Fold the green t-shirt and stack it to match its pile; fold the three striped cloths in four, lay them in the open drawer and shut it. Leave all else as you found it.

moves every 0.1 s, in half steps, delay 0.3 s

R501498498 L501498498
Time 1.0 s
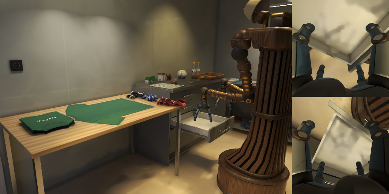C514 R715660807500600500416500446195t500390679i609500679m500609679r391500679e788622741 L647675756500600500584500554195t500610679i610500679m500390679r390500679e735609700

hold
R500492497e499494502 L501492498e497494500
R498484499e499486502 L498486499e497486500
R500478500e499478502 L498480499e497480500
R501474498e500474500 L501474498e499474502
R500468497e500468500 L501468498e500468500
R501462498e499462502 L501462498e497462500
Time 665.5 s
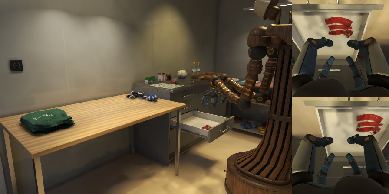C514 R702643803490599510400490498070t500455679i545500678m500545679r455500679e782617736 L664643763490599510501510400070t500545679i545500679m500455679r455500679e708614668

R501458498e498460503 L500458497e500460503
R500460497e499460502 L501460498e499460502
R500458497e498460503 L501460498e499460502
R501460498e499460502 L500460497e500460503
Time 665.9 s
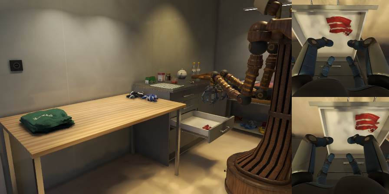C514 R702634803490599510400490498070t500455679i545500678m500545679r455500679e782608736 L664634763490599510501510400070t500545679i545500679m500455679r455500679e708605669

R501458498e498460503 L501458498e500460503
R500460497e499460502 L501460498e500460503
R501462498e499460502 L500462497e500460500
R501460498e499460502 L501460498e499460502
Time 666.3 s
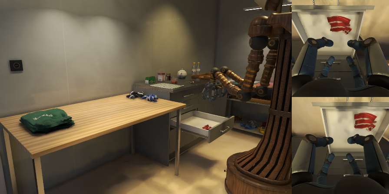C514 R702624803490599510400490498070t500455679i545500678m500545679r455500679e782599736 L664624763490599510501510400070t500545679i545500679m500455679r455500679e708596669

R500460497e499460502 L501460498e499460502
R500458497e498460503 L500460497e500460503
R501458498e498460503 L500460497e500460503
R501460498e499460502 L501458498e500460503
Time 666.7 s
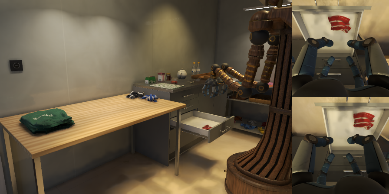C514 R702615803490599510400490498070t500455679i545500678m500545679r455500679e782590736 L664615763490599510501510400070t500545679i545500679m500455679r455500679e708587668

R500458497e498460503 L501458498e500460503
R500458497e498460503 L501458498e500460503
R501460498e499460502 L500460497e500460503
R501462498e499460502 L500462497e499460502
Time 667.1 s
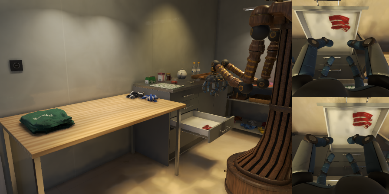C514 R702606803490599510400490498070t500455679i545500678m500545679r455500679e782581736 L664606763490599510501510400070t500545679i545500679m500455679r455500679e708578668

R501460498e499460502 L501460498e499460502
R500462497e499460502 L501462498e500460500
R500470497e501460498 L500470497e500460497
R501480498e501472498 L500480497e501472498
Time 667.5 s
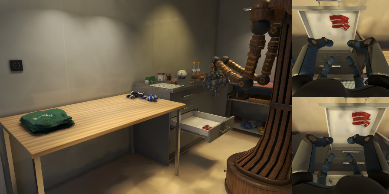C514 R702598803490599510400490498070t500455679i545500678m500545679r455500679e782572736 L664598763490599510501510400070t500545679i545500679m500455679r455500679e708569668

R502488497e499488502 Le502488501
L501496498
hold
hold
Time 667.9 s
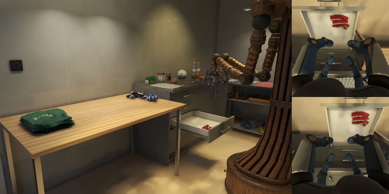C514 R702591803490599510400490498070t500455679i545500678m500545679r455500679e782564735 L664591764490599510501510400070t500545679i545500679m500455679r455500679e708561668

hold
B500501500
R500498497 B501506500
B501514500
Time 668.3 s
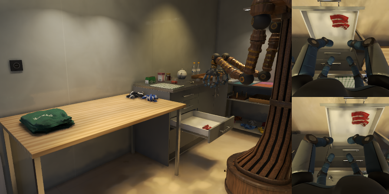C514 R702591803490599510400490498070t500455679i545500678m500545679r455500679e782564735 L664591764490599509501510400070t500545679i545500679m500455679r455500679e708561668

B502524500
B503533500
B505541500
B505549499
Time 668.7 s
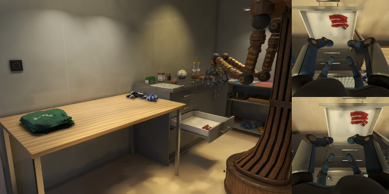C514 R701591802490599509401490498070t500455679i545500678m500545679r455500679e780564734 L662591762490599509501509400070t500545679i545500679m500455679r455500679e706561666

B506555499
B506559500
B506562500
B506565499
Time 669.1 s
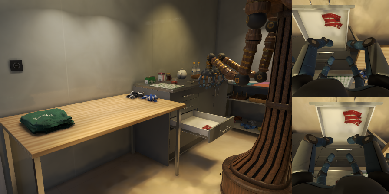C514 R684591788490599509400490499070t500455679i545500678m500545679r455500679e766564722 L645591748490599509501510400070t500545679i545500679m500455679r455500679e692561654

B507566499
B507566500
B506564500
B506561500
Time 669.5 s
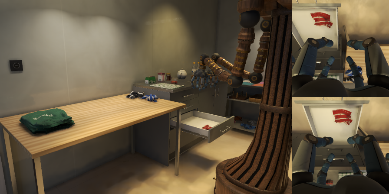C514 R663591769490599510400490499070t500455679i545500678m500545679r455500679e745564704 L624591730490599510501510400070t500545679i545500679m500455679r455500679e671561636

B506557500
B505552500
B504545500
B504537500
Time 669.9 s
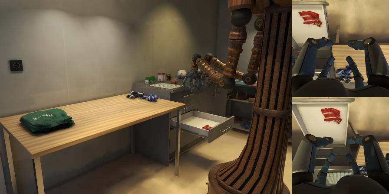C514 R643591753490599510400490499070t500455679i545500678m500545679r455500679e723564685 L604591713490599510501510400070t500545679i545500679m500455679r455500679e649561618

B503528500
B502519499
B501510500
B502503500
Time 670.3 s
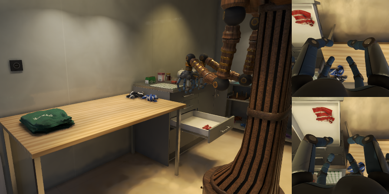C514 R626591738491599510400491499070t500455679i545500678m500545679r455500679e708564672 L587591699490599510501510401070t500545679i545500679m500455679r455500679e633561604

B507502500
B514505500
B521509500
B528512500
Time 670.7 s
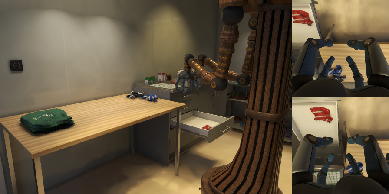C514 R623591736490599510400490499070t500455679i545500678m500545679r455500679e703564668 L585591697490599510501510400070t500545679i545500679m500455679r455500679e629561601

B534515500
B539516500
B543518500
B546519501
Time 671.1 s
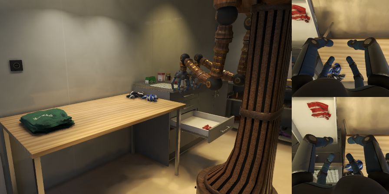C514 R613591741490599510400490499070t500455679i545500678m500545679r455500679e694564672 L574591701490599510501510400070t500545679i545500679m500455679r455500679e620561605

B548520501
B550520500
B551521500
B551521500
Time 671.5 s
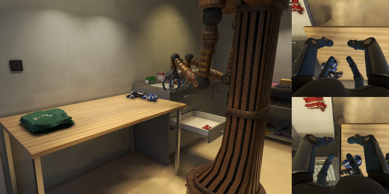C514 R593591748490599510400490499070t500455679i545500678m500545679r455500679e675564680 L554591709490599510501510400070t500545679i545500679m500455679r455500679e601561612

B549520500
B546519501
B542517501
B538515500
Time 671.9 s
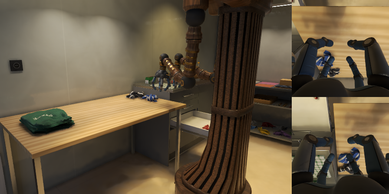C514 R570591757490599510400490499070t500455679i545500678m500545679r455500679e652564688 L531591718490599510501510400070t500545679i545500679m500455679r455500679e578561621

B533513500
B527511500
B520509500
B513506500
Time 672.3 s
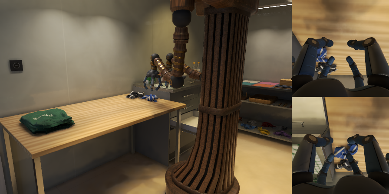C514 R551591765490599510400490499070t500455679i545500678m500545679r455500679e633564696 L512591725490599510501510400070t500545679i545500679m500455679r455500679e559561629

B506502500
hold
hold
hold
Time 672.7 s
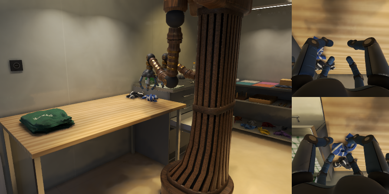C514 R543591768490599510400491499070t500455679i545500678m500545679r455500679e624564700 L504591728490599510501510400070t500545679i545500679m500455679r455500679e549561632

hold
hold
hold
hold
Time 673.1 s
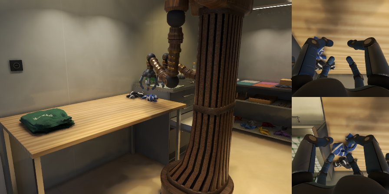C514 R544591768490599510400490499070t500455679i545500678m500545679r455500679e623564700 L505591728490599510501510400070t500545679i545500679m500455679r455500679e549561633

hold
R492510494498512499500t500501500r501500500 L493500485500506500500
R483522490497524498500t500503499i496500499m500496499r505500499 L484502474499514502500
R478528489496528499500t500509497i487500496m500487496r514500496 L479504468499516502500
